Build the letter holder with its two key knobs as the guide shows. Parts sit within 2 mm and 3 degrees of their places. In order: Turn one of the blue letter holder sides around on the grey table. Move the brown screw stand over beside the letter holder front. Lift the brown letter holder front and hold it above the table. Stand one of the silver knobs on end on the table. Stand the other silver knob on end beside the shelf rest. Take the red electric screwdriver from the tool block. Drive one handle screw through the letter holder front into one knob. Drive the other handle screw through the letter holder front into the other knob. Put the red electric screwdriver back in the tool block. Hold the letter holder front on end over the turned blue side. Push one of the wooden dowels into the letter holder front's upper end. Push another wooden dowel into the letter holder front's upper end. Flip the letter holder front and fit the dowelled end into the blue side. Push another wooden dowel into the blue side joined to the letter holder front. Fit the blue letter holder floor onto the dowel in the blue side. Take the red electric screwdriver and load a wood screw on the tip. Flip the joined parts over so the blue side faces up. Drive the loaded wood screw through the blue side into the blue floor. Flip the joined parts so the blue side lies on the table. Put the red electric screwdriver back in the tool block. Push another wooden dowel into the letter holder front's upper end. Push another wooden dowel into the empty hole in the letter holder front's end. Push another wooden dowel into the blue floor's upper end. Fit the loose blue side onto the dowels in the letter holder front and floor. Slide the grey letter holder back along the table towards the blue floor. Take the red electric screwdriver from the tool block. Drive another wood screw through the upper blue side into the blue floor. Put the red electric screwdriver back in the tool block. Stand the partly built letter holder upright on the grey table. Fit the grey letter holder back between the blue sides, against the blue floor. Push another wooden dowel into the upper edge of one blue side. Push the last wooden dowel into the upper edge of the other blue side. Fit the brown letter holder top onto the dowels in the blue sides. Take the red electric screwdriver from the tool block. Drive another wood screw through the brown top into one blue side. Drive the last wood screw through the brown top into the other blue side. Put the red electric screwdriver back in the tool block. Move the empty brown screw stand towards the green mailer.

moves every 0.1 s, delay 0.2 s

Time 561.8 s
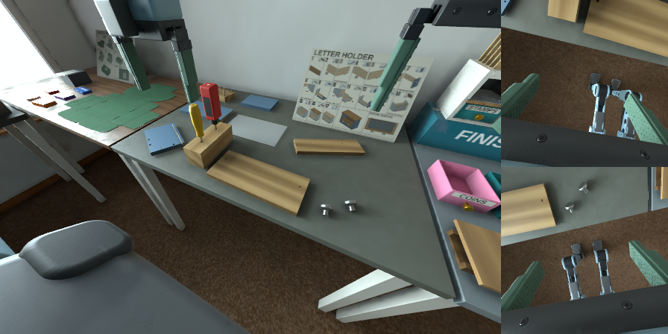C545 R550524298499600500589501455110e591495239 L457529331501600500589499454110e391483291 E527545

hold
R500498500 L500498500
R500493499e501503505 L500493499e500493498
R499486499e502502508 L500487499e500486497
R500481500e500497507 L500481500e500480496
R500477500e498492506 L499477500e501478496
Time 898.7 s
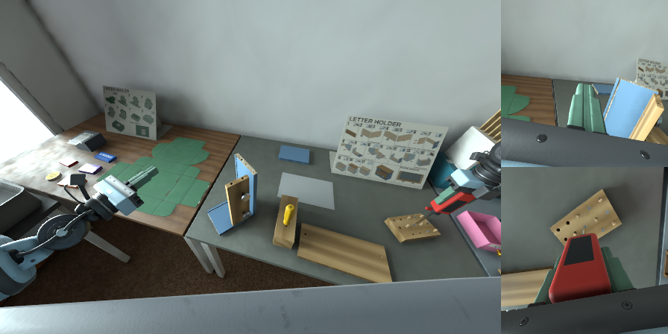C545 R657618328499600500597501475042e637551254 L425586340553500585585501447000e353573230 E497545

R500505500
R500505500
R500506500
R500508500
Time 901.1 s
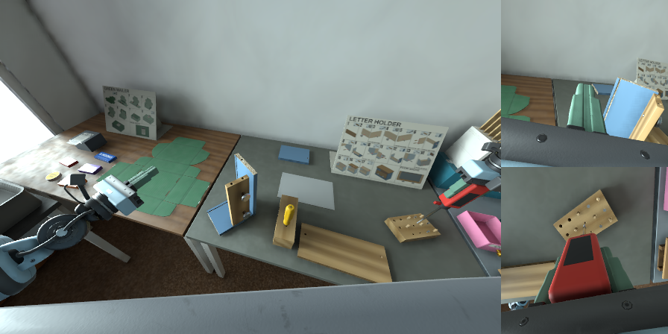C545 R657608328499600500597501475042e638549253 L425586340553500585585501447000e353573230 E497545

R500487500
R500492500
hold
hold
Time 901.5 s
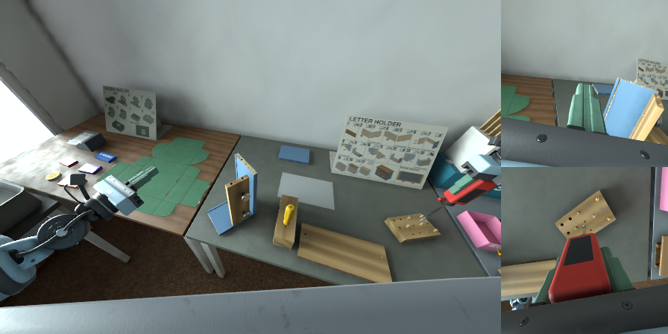C545 R657603328499600501597501475042e638548253 L425586340553500585585501447000e353573230 E497545

hold
B505505500
B514512501
B523520501
B529527501
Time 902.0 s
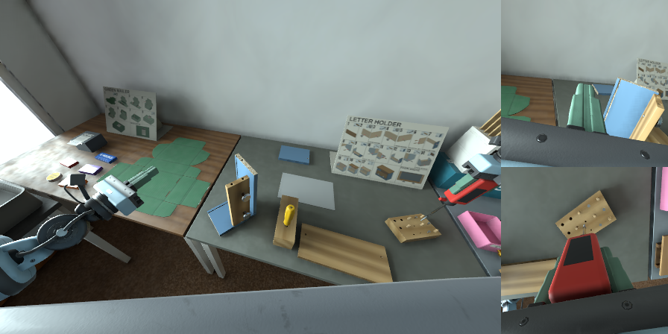C544 R657604328499600501597501475042e638548254 L425585340553500585585501447000e353573230 E497545

B533530501
B533530502
B529526502
B522520501
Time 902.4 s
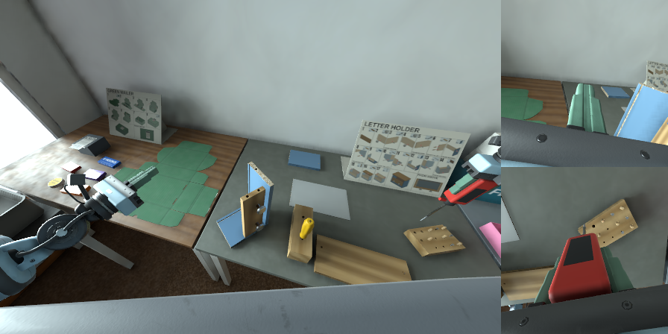C545 R657603328499600500597501475042e640548251 L425586340553500585585500447000e355573228 E497545

B513512501
L502498497500500500500 B505505500
hold
hold
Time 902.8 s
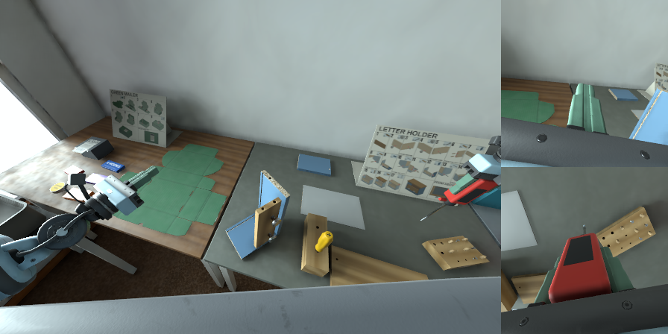C545 R657603327500600500597500475042e639548252 L425586340553500585585500447000e354573229 E497545

hold
hold
L499501501
hold
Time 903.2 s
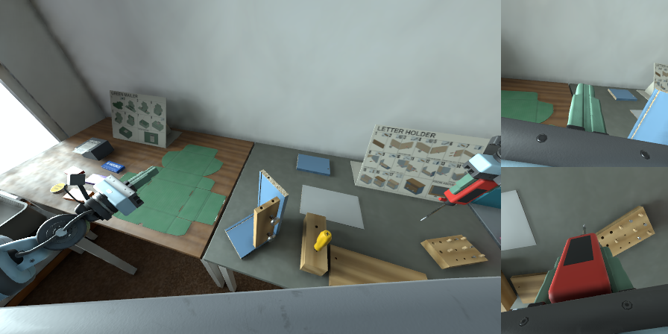C545 R657603328499600500597501475042e638548253 L425586340553500585585500447000e353573230 E497545

hold
hold
hold
R486493501 L512507495500502500500
R471487503 L525515488500505500500
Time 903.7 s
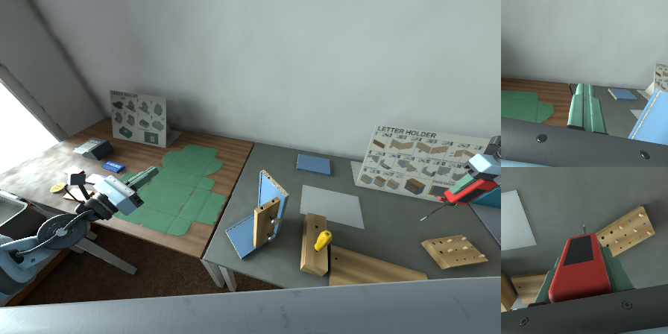C545 R657603328499600500597501475042e638548253 L425586340553500585585500447000e353573230 E497545

R460483504 L535522483500507500500
R453480505 L540525481500507500540
R450479505 L544526481500508500540e515528504
R450479505 L544526480500508500540e517530502
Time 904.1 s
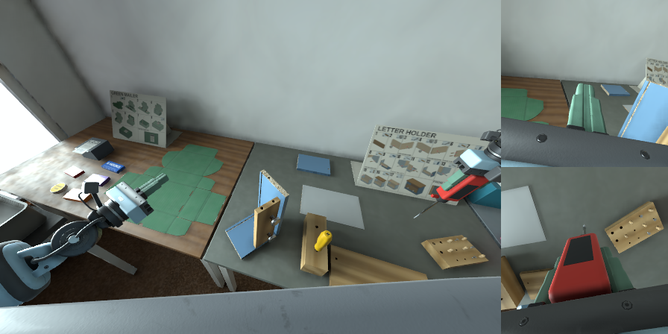C545 R646599329500600500597500475042e638548253 L434592336558500581581500442000e356580230 E497545

R451479505 L544527480500508500533e521534499
R452480505 L543527480500508500500e530543489
R458480504 L537522483500507500500e542550476
R463484504 L530519485500506500500e541542475
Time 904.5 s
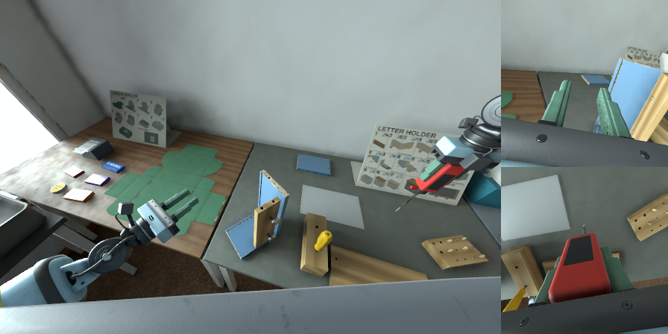C545 R625591331500600500597500475042e637547256 L453604327567500574574500433042e364593231 E497545

R465485504 L529519485500506500500e533529483
R460483504 L534522484500507500500e532525489
R454480505 L540525482499508500500e534524490
R451479505 L542527480499508500500e535521491
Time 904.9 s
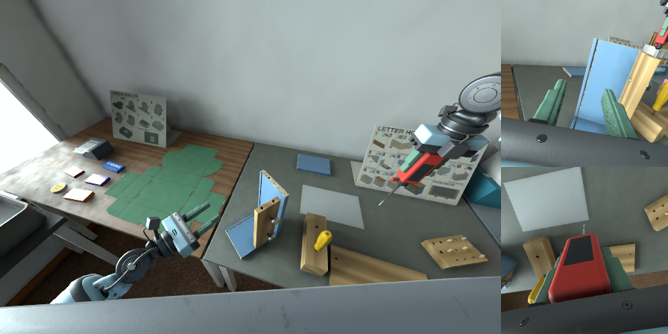C545 R606583334500600500597500475042e633547266 L470614319575500566566501425046e384614221 E497545

R451478505 L541526480500508500500e533517492
R451479504e481488529 L535522483500506500500
R450479505e480478527 L527517487500505500500
R450478505e478473525 L514509493
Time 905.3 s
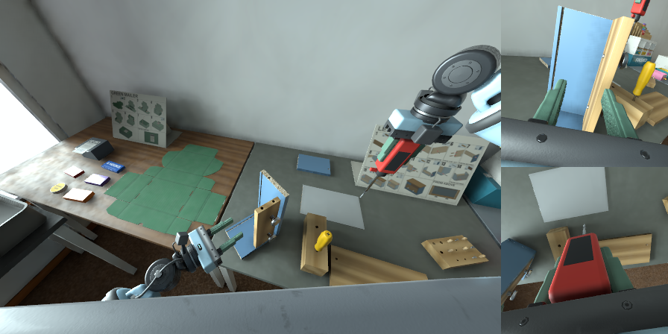C545 R585574336500600500597500475042e626544278 L488625311582500557557500418046e398622217 E497545

R451478505500500500500e475473525
R451479504e473472523
R451480504e470474523
R451478505e467473521
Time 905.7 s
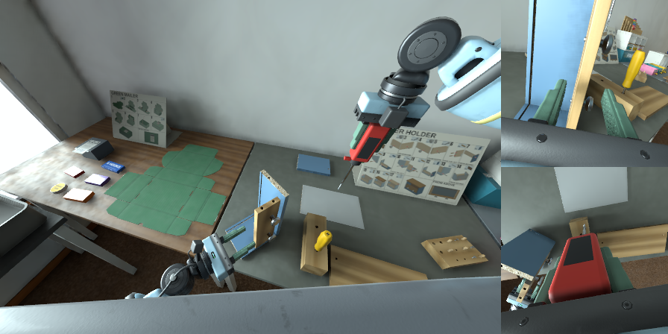C545 R564565338500600500597500475042e615532289 L494629308584500554554500416046e401623217 E497545

R451479505e464473519
R451478505e462476518
R452480505e461482517
R460484504e466488514
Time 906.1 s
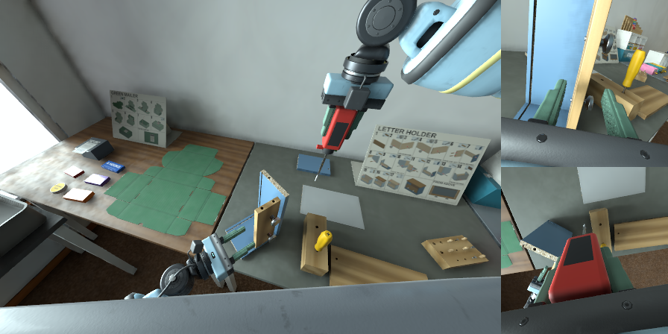C545 R542556340500600500597500475042e600521298 L493629308584500554554500416046e401623217 E497545

R470485502e473489509
R484494501e485495505
hold
R501499500
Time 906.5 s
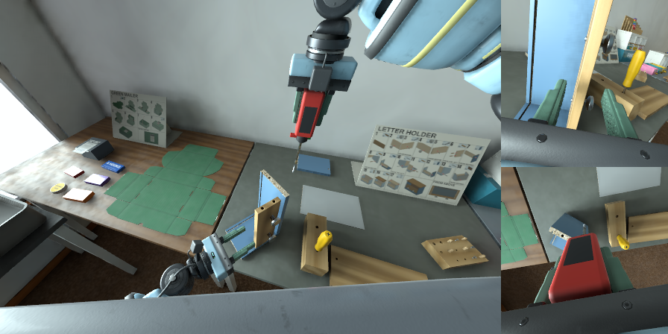C545 R526550342500600500597500475042e588516302 L494629308584500554554500416046e401623217 E497545

hold
L502500501
L511500508
L522500515500500501500
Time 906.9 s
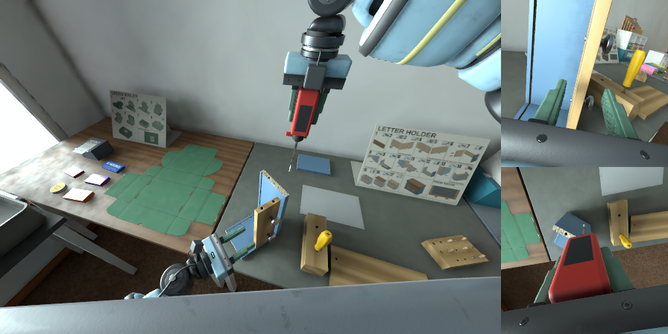C545 R526550342500600500597500475042e588516302 L493629308584500554554500416046e401623217 E497545

L528500519
L529500519
L527500517
L523500514
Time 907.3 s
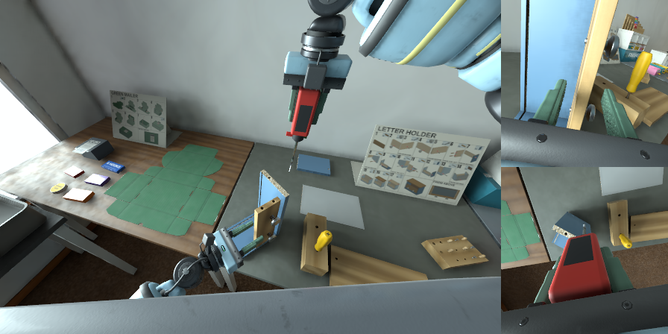C545 R526550342500600500597500475042e588516302 L502629314584501554554500416046e405624226 E497545

L513501508
L504501503
hold
hold
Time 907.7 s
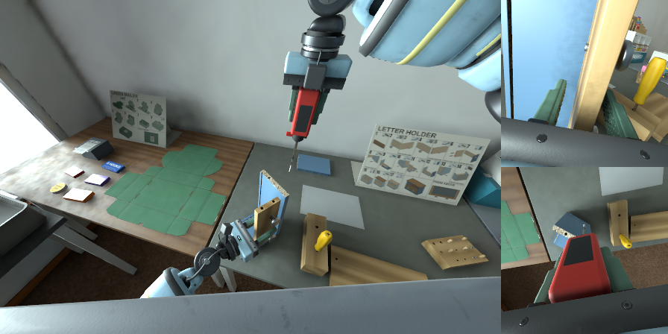C545 R526550342500600500597500475042e588516302 L511628320584500554554500416046e411626234 E497545

L500500499500500500460
L500500499500500500460
L500500500500500500460
L500500500501500500472
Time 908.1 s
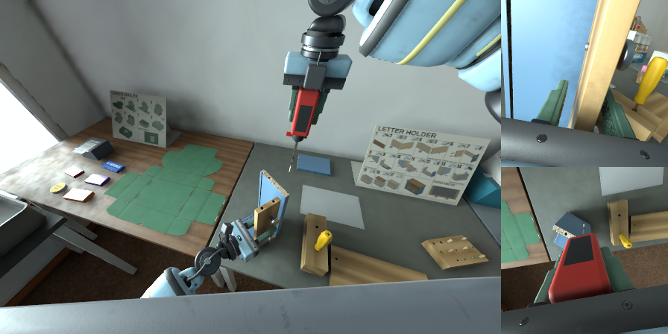C545 R526550342500600500597500475042e588516302 L511629320584501554554500416035e412626234 E497545

hold
hold
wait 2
L499488500502501501500e497499501
L498478500505501503500e497499501
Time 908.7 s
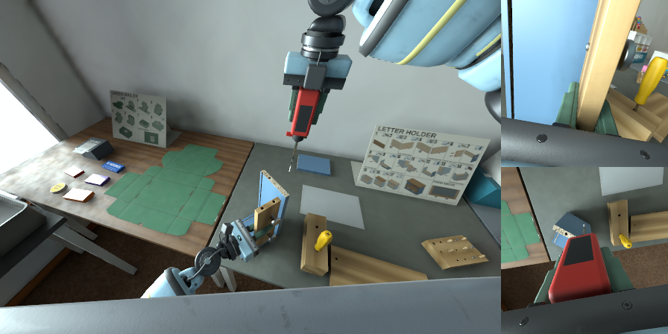C545 R526550342500600500597500475042e588516302 L511629320584500554554501416016e412626234 E497545

L496475505515500508500e493497508
L496481506524500513500e487494516
L495487507528500516500e482491521
L495491508529500517500
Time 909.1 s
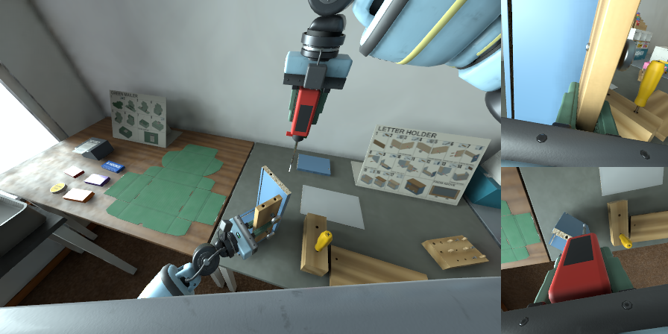C545 R526549342500600500597500475042e588516302 L510623321584502554553517417016e409625237 E497545

L495494508529500517500
L495496507528500517500
L495497507528500517500
L495496507528500517500
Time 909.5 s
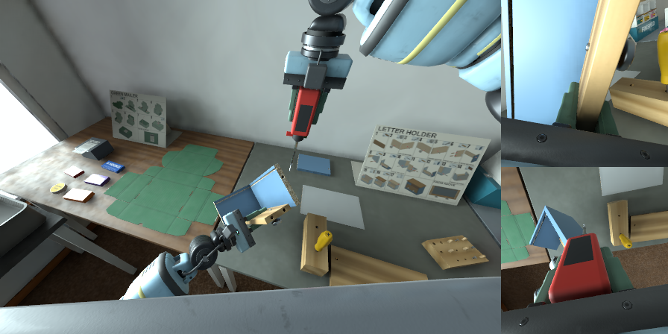C545 R526549342500600500597500475042e588516302 L508620324584501554542562434016e402620245 E497545

L494497508528500518500
L495498508528500517500
L495499508529500517500
L495499508529500517500
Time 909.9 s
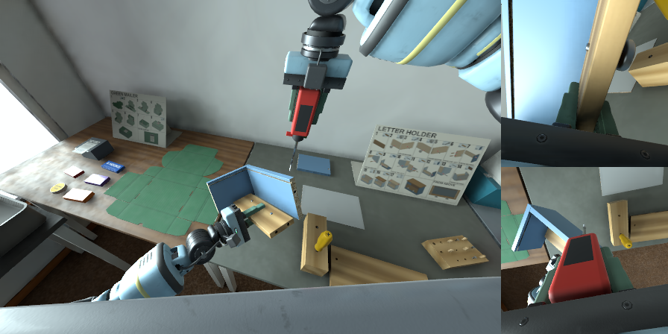C545 R526550342500600500597500475042e588516302 L506619327584501554524589461016e399617250 E497545

L494500508528500517500
L494500508528500517500
L494500507528500517500
L495501507528500517500
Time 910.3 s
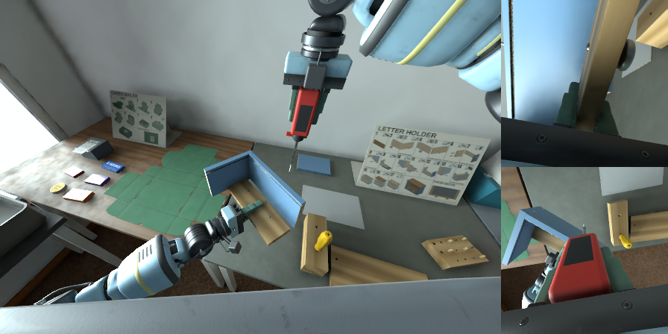C545 R526550342500600500597500475042e588516302 L503620331584501554498600502016e395613256 E497545

L495502508528500517500
L495503508527500517500
L494503508527500516500e497493509
L494503508527500516500e497492509
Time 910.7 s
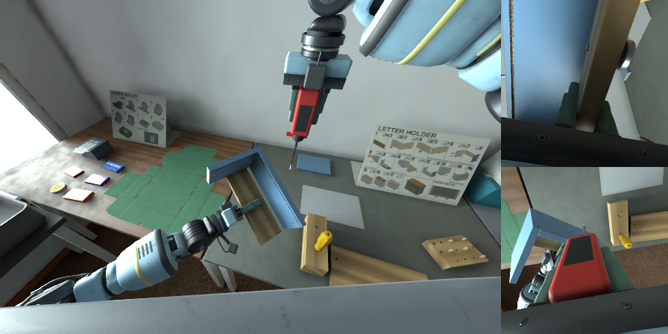C545 R526550342500600500597500475042e588516302 L501621335584501554469583546016e393609260 E497545

L494504509528499516500e498493508
L495505508528500516500
L495507508527500517500
L495509508526500516500e501496507
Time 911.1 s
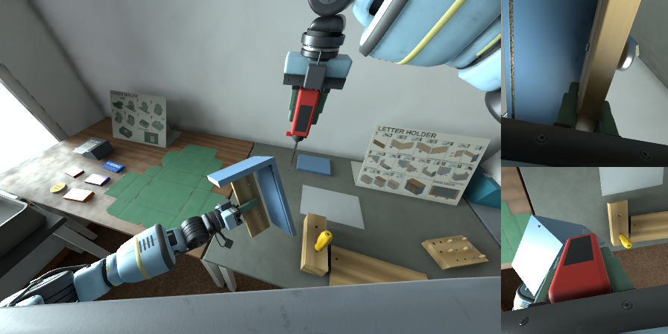C545 R526550342500600500597500475042e588516302 L499623338584500554454552572016e392607264 E497545

L496512506521500512500e502497507
L496516504515500509500e504498506
L498516502508499504500e505500505
L499512501e505500504
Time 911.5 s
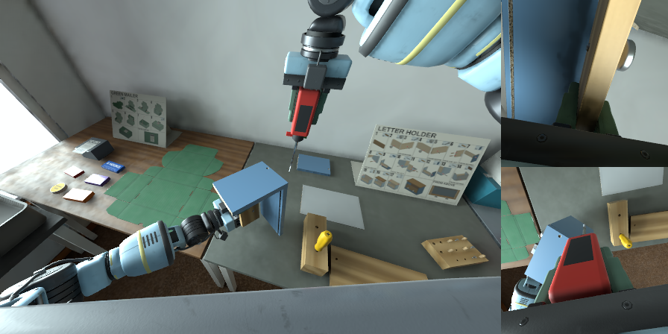C545 R526550342500600500597500475042e588516302 L496628342584500554447509584016e392605267 E497545

L500507499499500499500e503501502
hold
L500498500
hold
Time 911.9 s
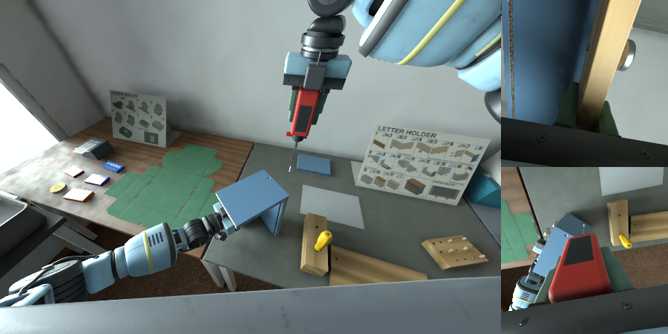C545 R526550342500600500597500475042e588516302 L496634342584500554446500584016e393605268 E497545

hold
L501500499
L501502499
L500502499
hold
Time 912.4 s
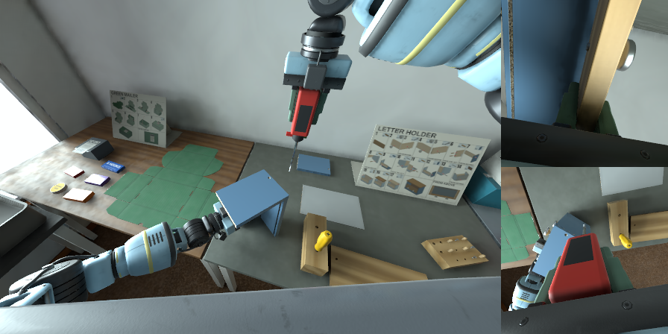C545 R526550342500600500597500475042e588516302 L496634343584500554446500584016e394605268 E497545

hold
L500503500
L500505500
hold
hold
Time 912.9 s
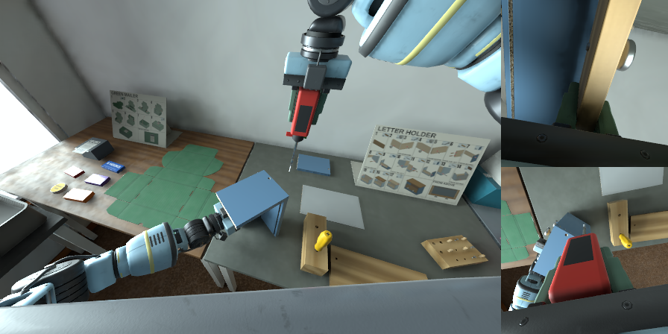C545 R526550342500600500597500475042e588517303 L496635343584500554446500584016e394605269 E497545

hold
hold
R490500500
R478501499
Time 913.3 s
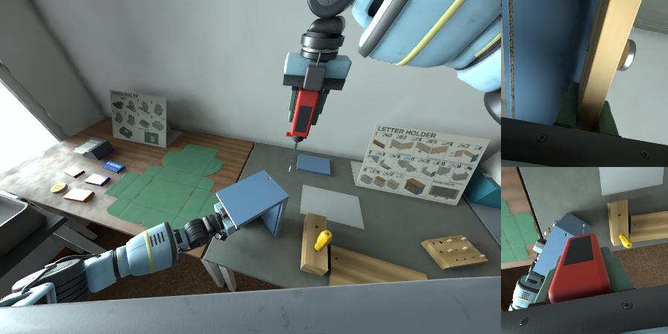C545 R526550342500600500597500475042e588517303 L496635343584500554446500584016e394605269 E497545

R468501498 L499505500
R465501498
R473505498
R485509499
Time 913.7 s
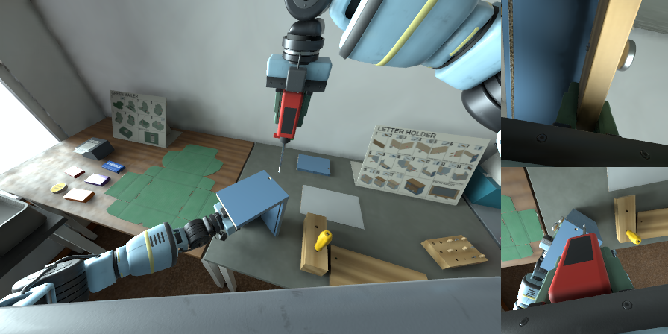C545 R514551341500600500597500475042e579516306 L496635343584500554446500584016e394605269 E497545

R495507500
hold
hold
hold
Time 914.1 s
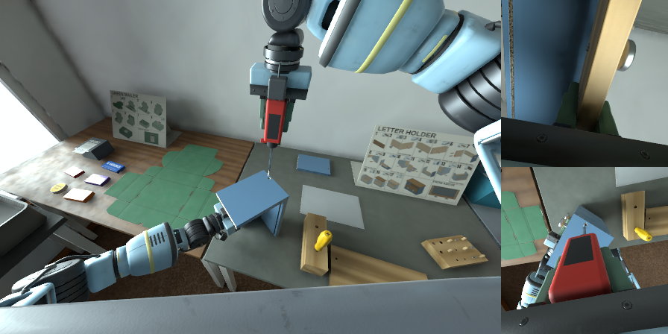C545 R510554341500600500597500475042e576517307 L496635343584500554446500584016e394605269 E497545

hold
hold
R500498501
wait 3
R502499499
R503500498
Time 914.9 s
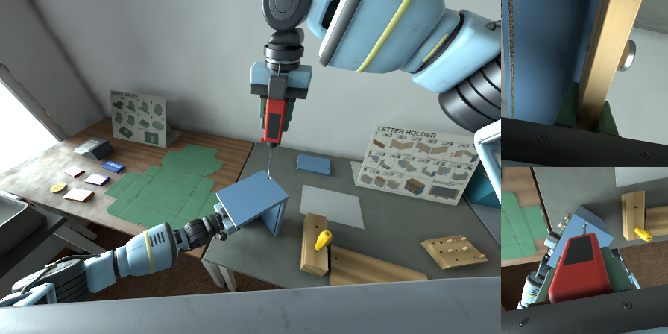C545 R510554341500600500597500475042e576517307 L496635343584500554446500584016e394605269 E497545

R502500498
hold
hold
hold
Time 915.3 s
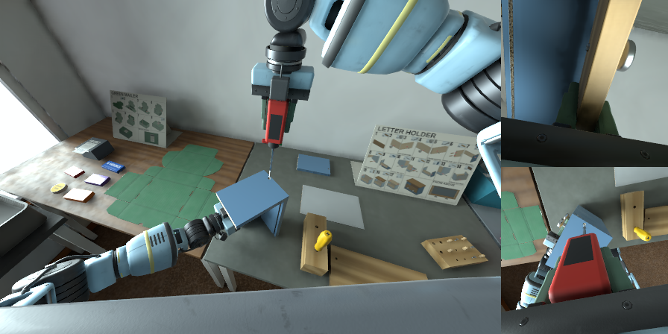C545 R511554340500600500597500475042e577518307 L496635343584500554446500584016e394605269 E497545

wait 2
R500501500
R500504500
R500505500
R500505501
R500505501
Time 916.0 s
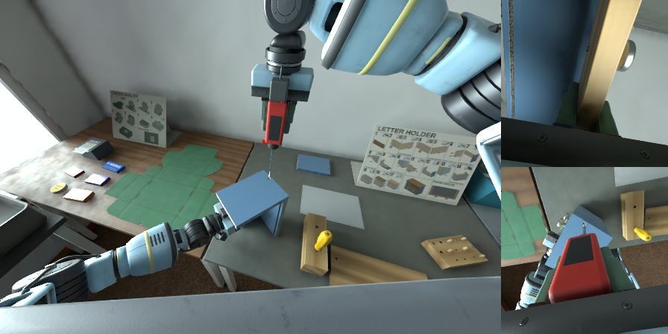C545 R511555340500600500597500475042e577518307 L496635343584500554446500584016e394605269 E497545

R500505501e500499500
R500505500
R500504500
R500505500
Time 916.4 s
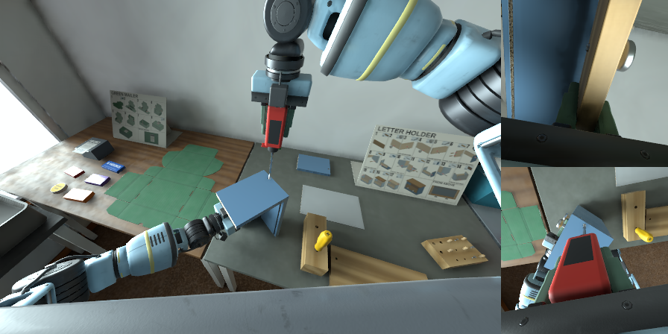C545 R511557340500600500597500475042e578519307 L496635343584499554446500584016e394605269 E497545

R500505501
R500505501
R500499500 L500499500499500499500
hold
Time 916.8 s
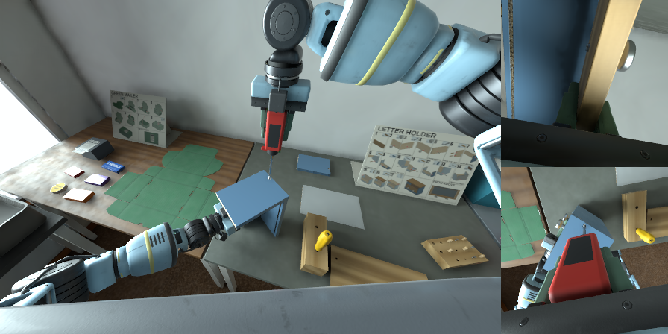C545 R511560340500600500597500475042e578520307 L496635343584499554446500584016e394605269 E497545

hold
hold
hold
hold
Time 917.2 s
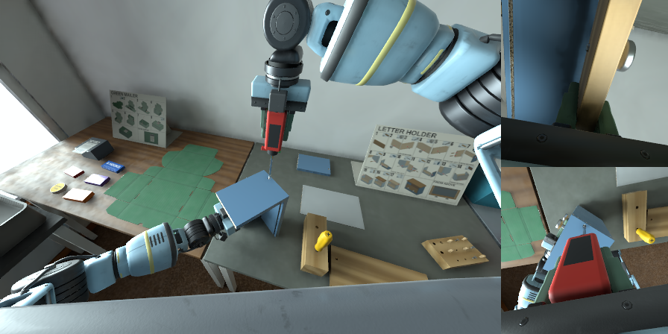C545 R511560340500600500597500475042e578520307 L496635342584499554446500584016e394605268 E497545

hold
R501501499
R501504498
R501507499
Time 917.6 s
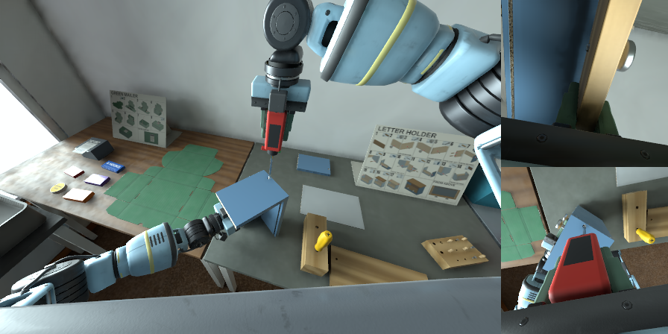C545 R511560340500600500597500475042e578520307 L496635342584499554446500584016e394605269 E497545

R500509500
R500511500
hold
R501512500
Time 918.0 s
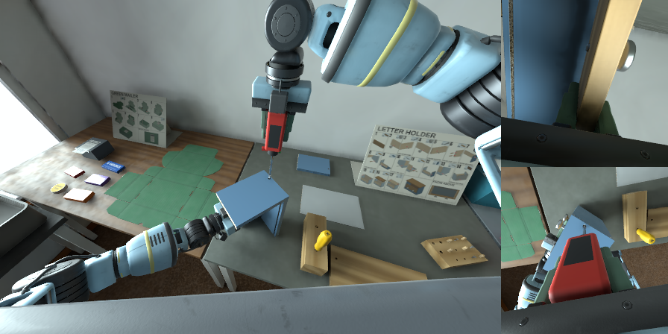C545 R511560340499600501597501476042e579520307 L496635343584500554446500584016e394605269 E497545

hold
hold
hold
hold
